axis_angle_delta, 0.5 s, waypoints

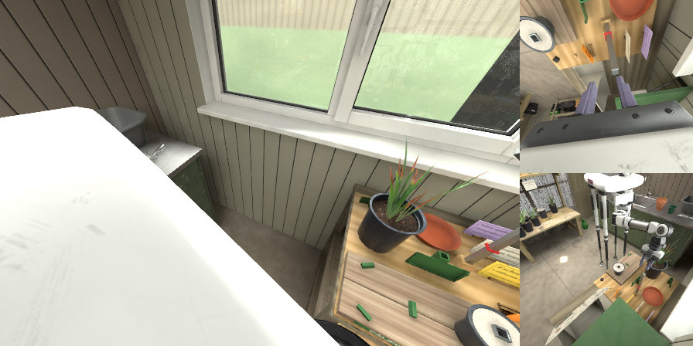R 868 -262 359, 10 -37 -92, 95 30 -1, 36. Base. Head 43 42. Camera 231 57 681, 54 51 -67, 69 -73 0

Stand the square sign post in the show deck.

position: 1.4 -1.4 -1.6; rotation: -0.44 -0.32 -0.84 2.6
base: 0.0 0.0 0.0
